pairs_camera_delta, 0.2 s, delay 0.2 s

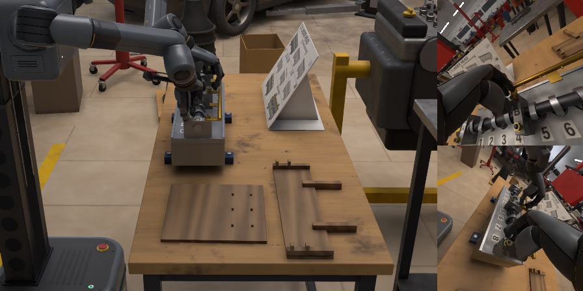R -90 -92 1694, 2 86 50, 22 -49 84, 20, tips 17 29 124, 25 65 124, 6 65 124, -13 40 67. L -31 -189 1878, 7 89 45, -97 16 -16, 20, tips 17 -29 123, 25 -65 125, 6 -65 124, -13 -40 66. Base. Camera 865, 0 -89 -45

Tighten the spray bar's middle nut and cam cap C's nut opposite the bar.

R: position x=+2 y=+2 z=+1 rotation rx=+0.1 ry=-33.1 rz=-16.2 grip=+1 thumb thumb_x=+0 thumb_y=+1 thumb_z=+0 index index_x=+0 index_y=+0 index_z=+0 middle middle_x=+0 middle_y=+0 middle_z=+0 ring ring_x=+0 ring_y=+0 ring_z=+0 | L: position x=+1 y=+3 z=+0 rotation rx=+0.3 ry=-32.6 rz=-16.2 grip=-1 thumb thumb_x=+0 thumb_y=+0 thumb_z=+0 index index_x=+0 index_y=-1 index_z=+0 middle middle_x=+0 middle_y=+0 middle_z=+0 ring ring_x=+0 ring_y=+0 ring_z=+0 | base forward=+0 left=+0 turn_left=+0.0
